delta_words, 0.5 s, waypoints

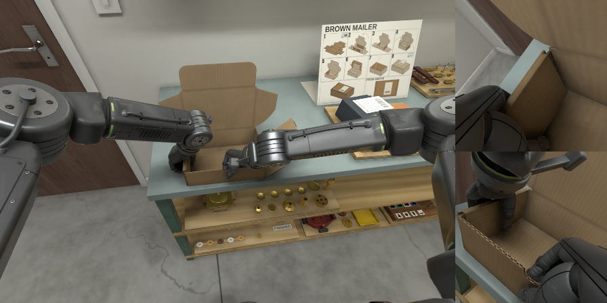R -3 502 350, -32 92 -21, -34 10 94, 0, tips 13 34 104, 17 45 105, 4 44 105, -10 42 101, -23 42 92. L -125 530 411, 22 97 3, 95 -21 -25, 10, tips 18 -30 103, 16 -55 103, 3 -51 104, -10 -50 102, -23 -52 92. Base. Head -8 49. Camera 543, 0 75 66, 100 0 0

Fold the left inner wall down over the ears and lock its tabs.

R right 1 down 4 near 1 tipaway 0t499529484i499477488m500496498r500499500l500500500 L down 7 near 1 tipright 1 open 31t494515501i503484502m500487502r500488499l500491500 B500500500
